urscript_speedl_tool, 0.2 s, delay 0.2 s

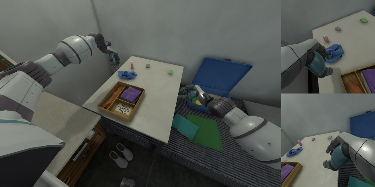R 299 513 452, -64 65 41, 47 -9 88, 34, tips 22 31 154, 29 85 155, 6 85 154. L -230 479 776, 14 95 -27, -31 -22 -93, 35, tips 21 -30 153, 30 -86 154, 6 -86 154. Base. Head 22 49. Camera 689, 0 75 66, 100 0 0

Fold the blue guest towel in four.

speedl(in_tool([0.000, 0.000, 0.000, 0.00, 0.00, 0.00]), a=5) # right
rq_move(182) # right
set_thumb([0.000, 0.000, 0.000]) # right
set_index([0.000, 0.000, 0.000]) # right
set_middle([0.000, 0.000, 0.000]) # right
speedl(in_tool([0.091, -0.059, 0.046, 0.53, -0.14, -0.33]), a=5) # left
rq_move(179) # left
set_thumb([0.000, 0.000, 0.000]) # left
set_index([0.000, 0.000, 0.000]) # left
set_middle([0.000, 0.000, 0.000]) # left
set_base([0.000, 0.000, 0.00])
set_head([0.00, 0.00])
